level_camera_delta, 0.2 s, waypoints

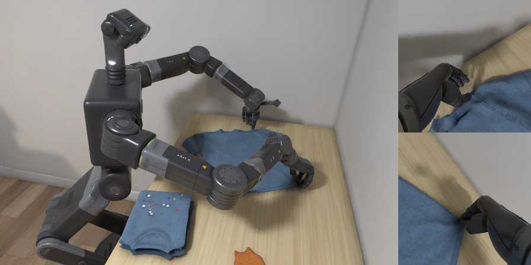R 374 775 869, 5 100 1, 99 -5 16, 0, tips 13 44 122, 21 47 124, 3 47 126, -12 47 122, -28 49 109. L 260 762 1266, 1 100 1, -12 1 -99, 26, tips 14 -27 124, 24 -69 128, 2 -67 127, -13 -66 123, -29 -67 111. Base. Camera 791, 0 54 84, 100 1 0

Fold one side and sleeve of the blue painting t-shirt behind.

R500504499500500500500t507531482i497480490m502488493r500500500l500500500 L505495495502500500522t500512500i498490499m501489499r500489499l502489499 B500500500
